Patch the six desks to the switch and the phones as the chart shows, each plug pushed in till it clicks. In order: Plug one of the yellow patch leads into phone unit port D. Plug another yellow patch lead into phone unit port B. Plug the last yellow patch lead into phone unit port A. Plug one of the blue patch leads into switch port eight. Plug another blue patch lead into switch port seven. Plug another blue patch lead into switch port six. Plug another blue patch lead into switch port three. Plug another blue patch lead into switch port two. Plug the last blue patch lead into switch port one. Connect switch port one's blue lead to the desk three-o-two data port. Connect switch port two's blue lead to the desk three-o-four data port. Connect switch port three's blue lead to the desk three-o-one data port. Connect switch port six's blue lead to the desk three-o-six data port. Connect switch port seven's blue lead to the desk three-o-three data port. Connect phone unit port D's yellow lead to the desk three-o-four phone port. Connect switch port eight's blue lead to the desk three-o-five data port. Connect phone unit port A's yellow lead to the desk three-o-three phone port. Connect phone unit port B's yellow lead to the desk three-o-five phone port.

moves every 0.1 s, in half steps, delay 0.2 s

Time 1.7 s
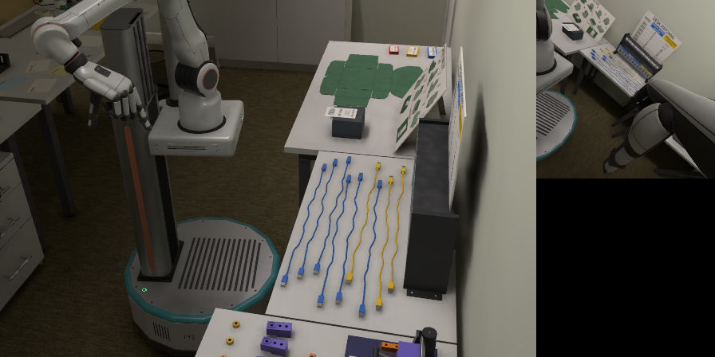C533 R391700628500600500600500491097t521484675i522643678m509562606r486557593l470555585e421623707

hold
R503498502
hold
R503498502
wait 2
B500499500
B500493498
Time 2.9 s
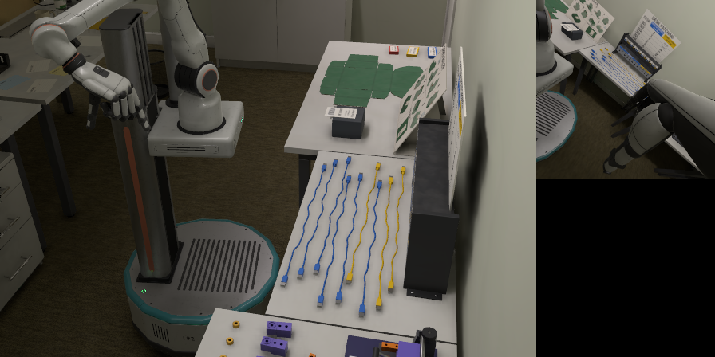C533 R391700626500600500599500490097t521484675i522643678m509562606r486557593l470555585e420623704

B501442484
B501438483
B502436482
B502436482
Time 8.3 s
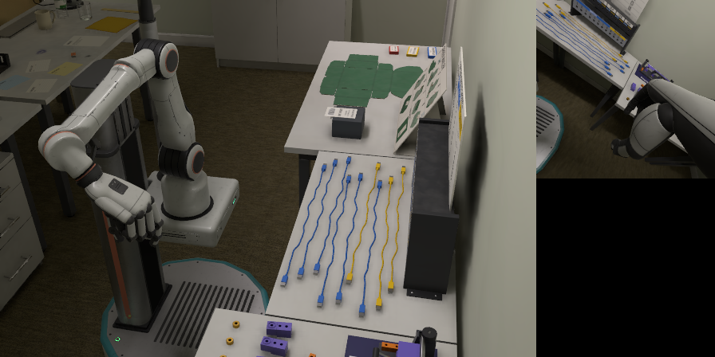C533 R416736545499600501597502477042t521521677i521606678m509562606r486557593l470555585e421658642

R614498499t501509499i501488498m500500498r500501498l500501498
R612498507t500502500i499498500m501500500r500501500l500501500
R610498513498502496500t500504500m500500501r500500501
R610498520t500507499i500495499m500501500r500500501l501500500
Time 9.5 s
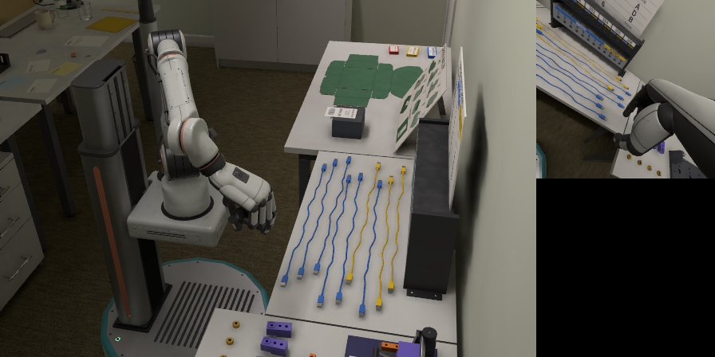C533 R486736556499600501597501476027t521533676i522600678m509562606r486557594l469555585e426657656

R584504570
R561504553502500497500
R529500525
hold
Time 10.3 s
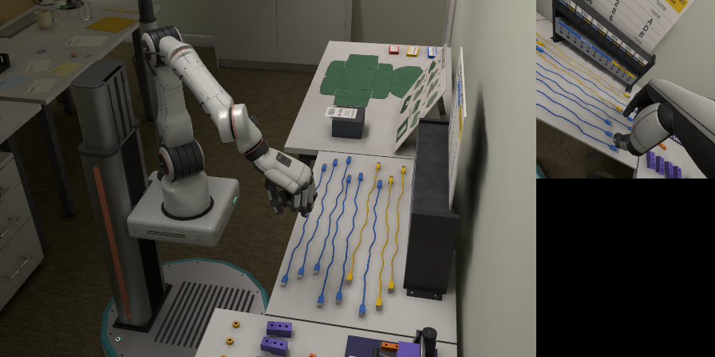C533 R509738573501600502597500476027t521533676i522600678m509562606r486557594l469555585e423658661

R496500500
hold
hold
R506500506
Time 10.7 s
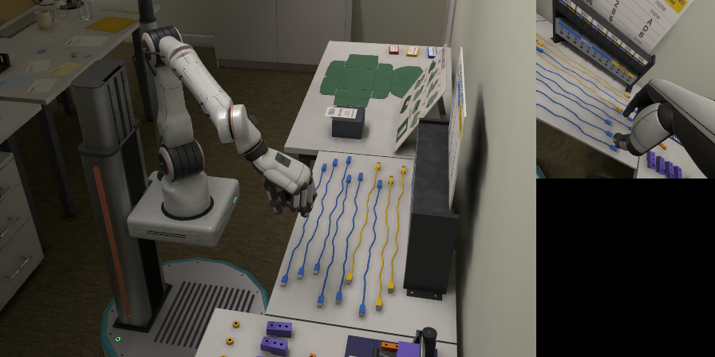C533 R509738573501600502597499476027t521533676i522600678m509562606r486557594l469555585e422658662

R531504534
R558506565
R570508584
R566508589
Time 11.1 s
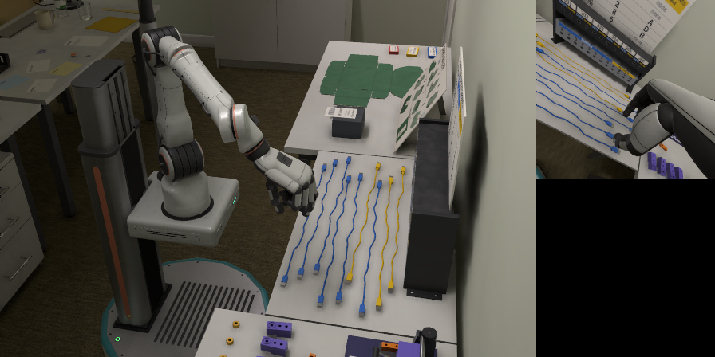C533 R512738575501600502597499476027t521533676i522600678m509562606r486557594l469555585e422658662

R560508592499502497500
R557510597502502497500
R551510599
R548512599
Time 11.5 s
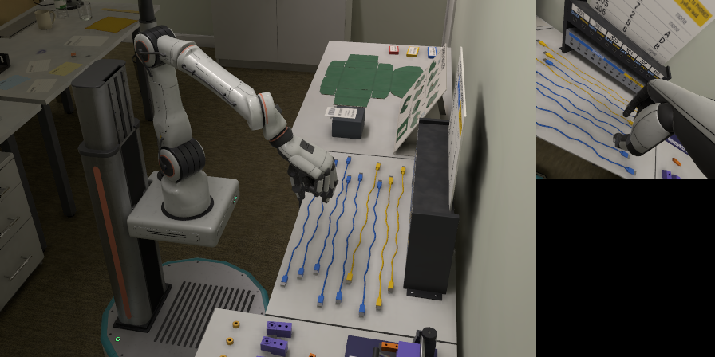C533 R526740594500600501597500475027t521533676i522600678m509562606r486557594l469555585e416658664

R544510599
R542512605502500497500
R541512604
R541512604
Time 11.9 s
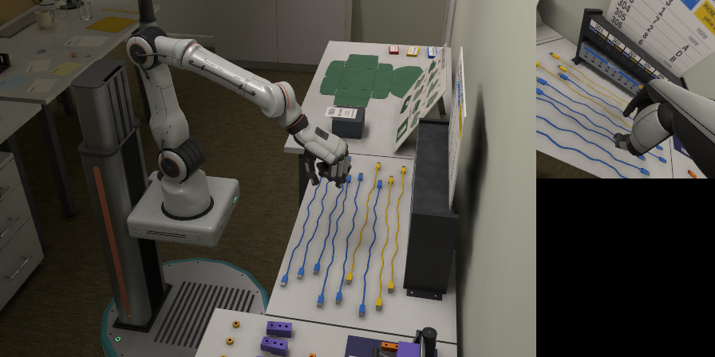C533 R537743615501600502597500475027t521533676i522600678m509562606r486557594l469555585e412659662

R541514604
R540512601504502498500
R539512603
R540512601
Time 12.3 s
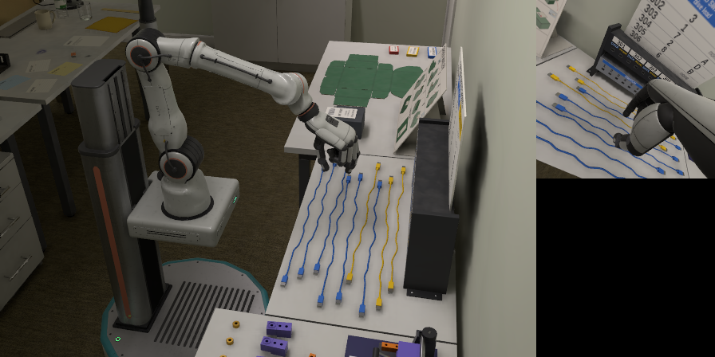C533 R546746638502600502597499475027t521533676i522600678m509562606r486557594l469555585e413658657

R543514601
R544520599
R546528591504500498500
R553536584
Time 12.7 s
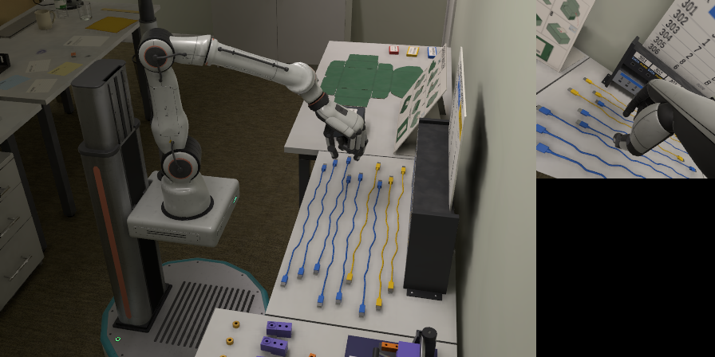C533 R555749660502600502596498474027t521533676i522600678m509562606r486557594l469555585e421657654

R560548574
R564558564
R567566552
R565568539502502497500
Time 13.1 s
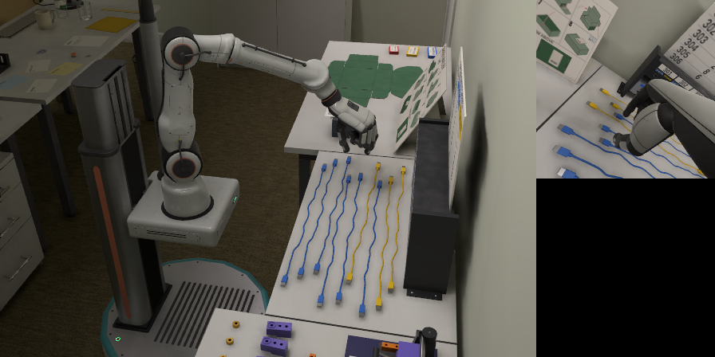C533 R567756679502600503596498473027t521533676i522600678m509562606r486557594l469555585e438658657

R554558527
R537538516
R520516506
R506504499
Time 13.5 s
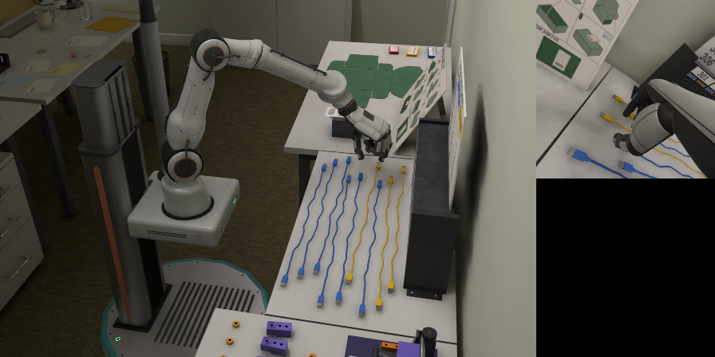C533 R581771689502600504596499473027t521533676i522600678m509562606r486557594l469555585e456663664

hold
hold
hold
hold
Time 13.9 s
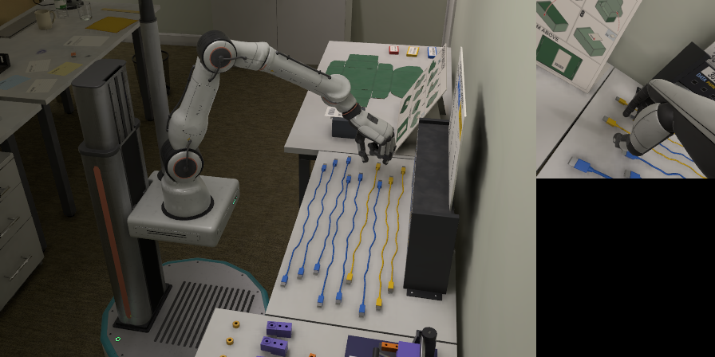C533 R583773690503600504596498473027t521533676i522600678m509562606r486557594l469555585e459664665

R498494496
hold
R498496496
hold
hold
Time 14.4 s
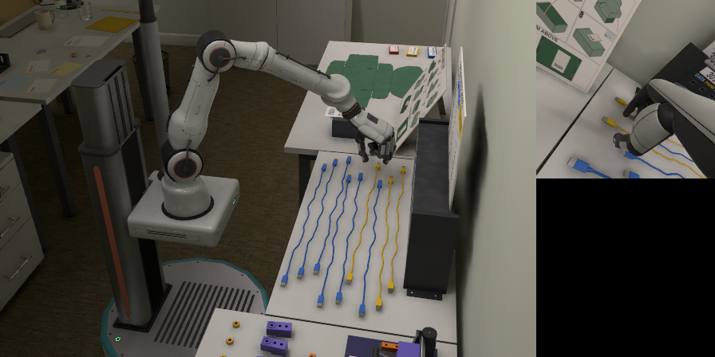C533 R583773690504600504596498473027t521533676i522600678m509562606r486557594l469555585e459664664

R502502504t500503500i500498500
R507508507t500509500i500493500
R509512508500498500500t500501500i500499500
R507512507t501510498i501491498m500500498r500500498l501501498
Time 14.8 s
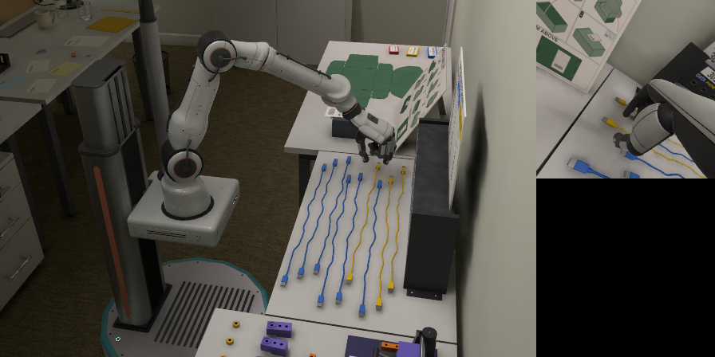C533 R584773690504600504596498473025t521534676i522599678m509562606r486557594l469555585e459664665

R505514508t500501500i500499500m499500500r500500499l501500500
R503514507t500502501i499498501r500500501
R501514503t499500501i499500501m500500501r500500501l500500501
R500516500t499503500i499496500
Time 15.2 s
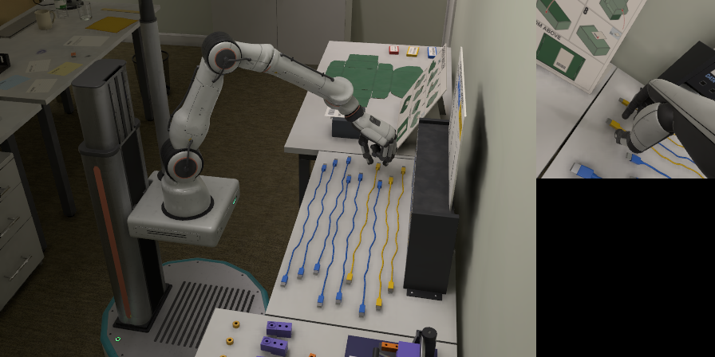C533 R586777692503600504596498473015t522541676i522593677m509562605r486557593l470555584e462666666

R500516500501500498500t500507498i500492498r500500499
R497514501t502521494i503479494m500500496r500500496l500501497
Rt500501500i500498500m499500500r499500500l501500500
R498500499t501510497i502490497m500500498r500500498l501500498
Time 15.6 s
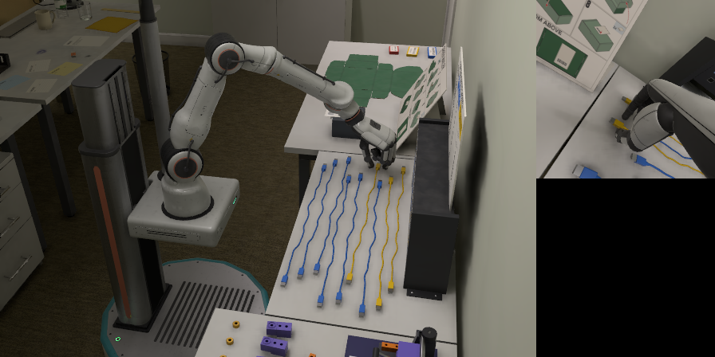C533 R587780693504600504596497474009t521545676i522588677m509562605r486557593l470556584e464667667

Rt502518494i503482493m500500495r500500496l501501496
Rt502518494i503483494m500500495r500500496l501501496
Rt501513496i501488496m500500495r500500496l501501496
R497500498t501507498i501494498m500500496r500501496l501501497
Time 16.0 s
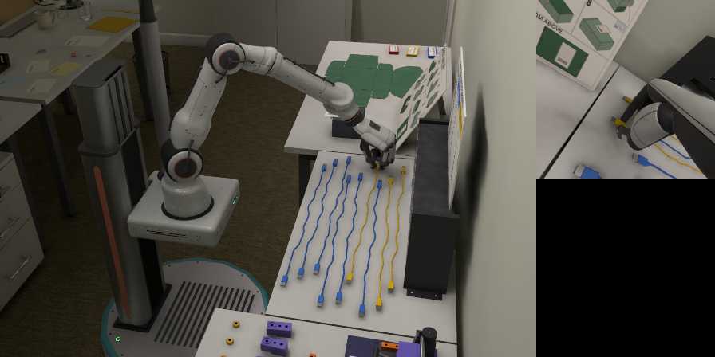C533 R586781693504600504596497474000t522552674i523581675m509562600r486557589l470556580e465667667

R497502498t500503500i500497500m500500496l500501497
Rt500500501i500500501m500500496r500501496l500501497
R498504499t500498501i500501501m500500496r500501496l500501497
Rt500497501i499502500m500501497
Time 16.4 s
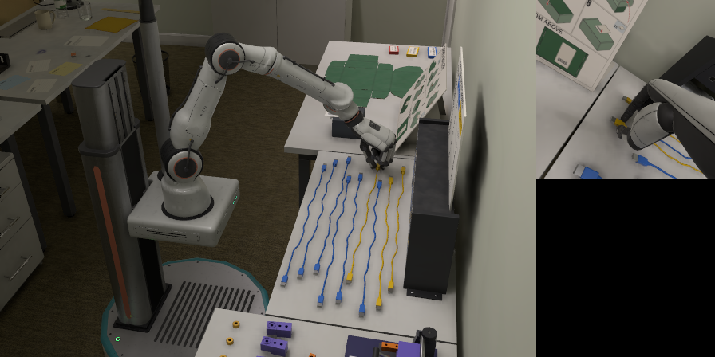C533 R586781693504600505596497474000t522551675i523582676m509562595r486558585l470558577e465667667

Rt500496501i499503500m500501500r499502500l501500500
Rt500498501i499500500m500500503r499501503l500499502
Ri500500501m500499504r500500504l500498504
Rt500495501i500502500m500499505r500499504l501498504
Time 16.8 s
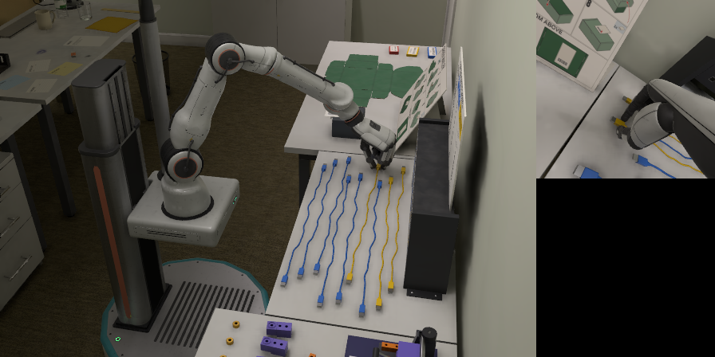C533 R587781693504600505596497474002t522550675i522585677m509563593r486559582l470558575e465667667

Rt500501500i500496499m500500505r500499504l501499504
Rt501508498i502489497m500500501r500500501l501500501
Rt502516496i503482495m500501497r500501497l500501497
Rt502516495m500500496l501501497
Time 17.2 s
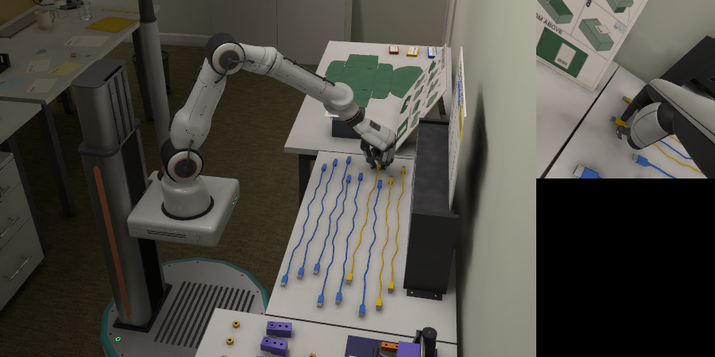C533 R587781693504600505596497474001t521551675i522584677m509562599r486558588l470556580e465667667

Rt502516495m500500496r500501496l501501497
Rt502516495i502485495m500500496r499501496l500501497
Rm500500496l500501497
Rm500501496r499501497l500501497
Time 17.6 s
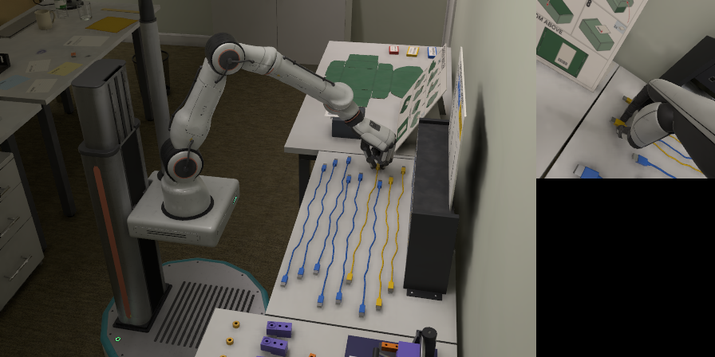C533 R586781693504600505596497474000t522552675i523581677m509562594r486559584l470558576e465667667

hold
R497498498r500502498l500501499
R497488498
R495470497
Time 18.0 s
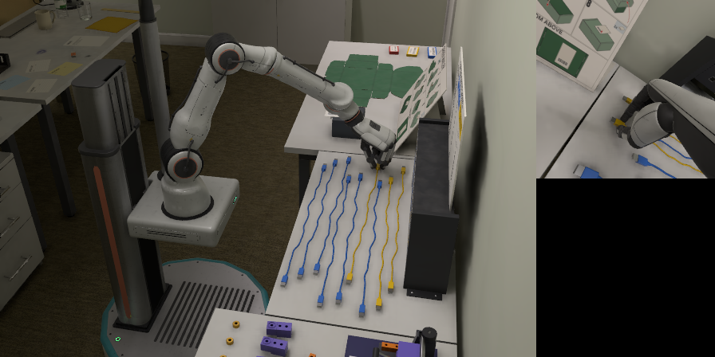C533 R586781693504600505596497474000t522552675i523581677m510563590r485560580l469559573e465667667

R490452494500504500500
R472438485501514498500
R449430472501524498500
R433424464501532498500
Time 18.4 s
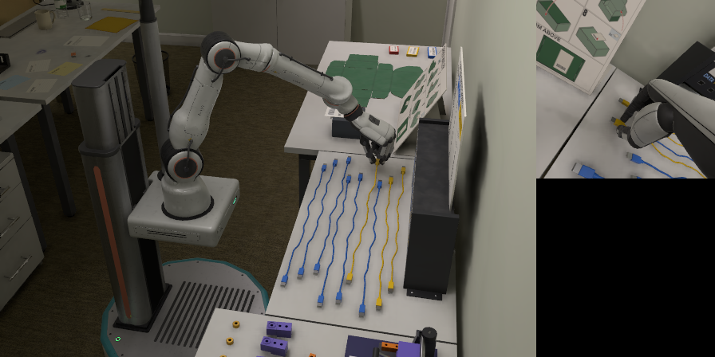C533 R585774692504600505596497471000t522552675i523581677m510563590r486561580l469560572e462665666

R429424459501536498500
R428428452501536498500
R429436443502536501500
R433448429502538501500
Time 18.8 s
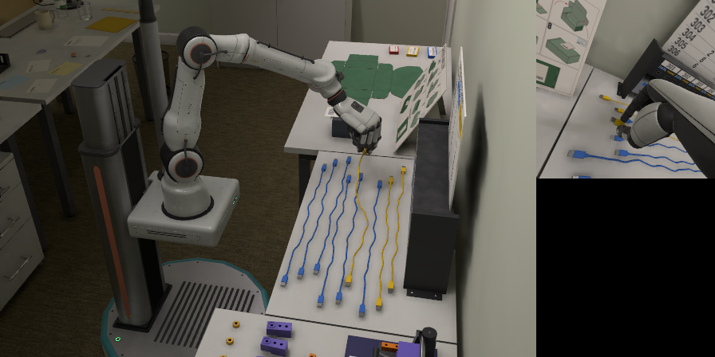C533 R571758684509599505586495449000t522552675i523581677m510563590r486561580l469560572e446660661

R438460418502538501500
R443472407502536501500
R450482400499534502500
R457492397499534502500
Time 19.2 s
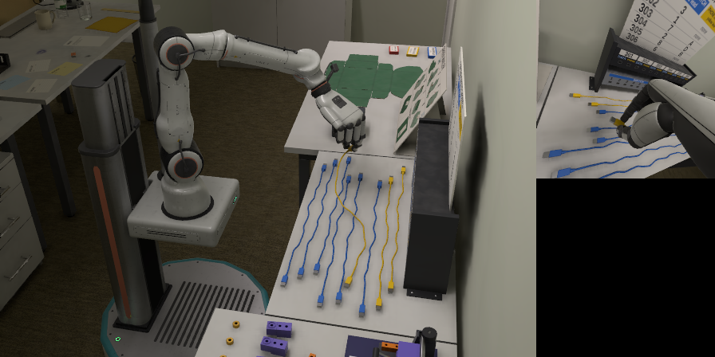C533 R557748669512599505568496427000t522552675i523581677m510563590r486561580l469560572e431657656

R460498394500534500500
R462500393500532500500
R463498394500532500500
R462500393500532500500
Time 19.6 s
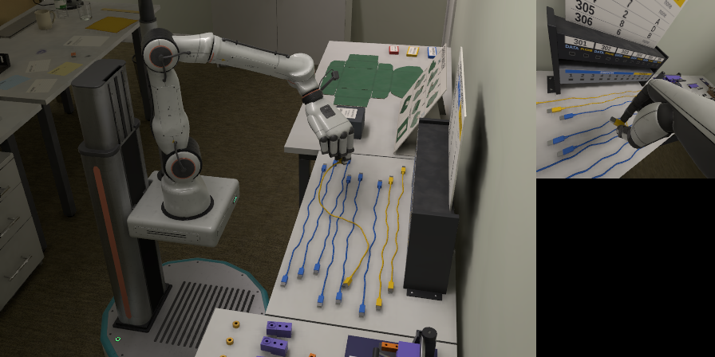C533 R548746647514599504549497413000t522552675i523581677m510563590r486561580l469560572e422657654

R460500394498532499500
R463502394498532499500
R468502394498532499500
R474504391500532500500
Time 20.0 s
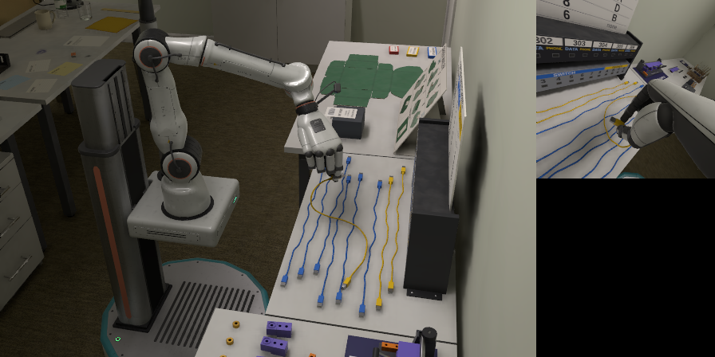C533 R540746624515599502527498404000t522552675i523581677m510563590r486561580l469560572e417658654

R485510389500532500500
R503518391497530501500
R520526394497528501500
R533532400498524499500
